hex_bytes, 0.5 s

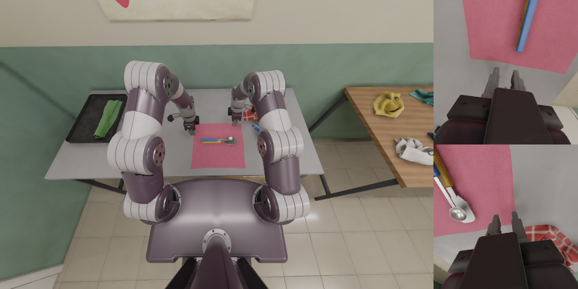R 107 709 528, 0 100 1, 0 -1 100, 27. L -133 680 447, 0 100 1, -1 1 -100, 28. Base. Head 0 62. Camera 1561, 0 88 47, 100 0 0

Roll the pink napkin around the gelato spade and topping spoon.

7C48168A2800800800B658E35029A97F98037E1B35800800800800800
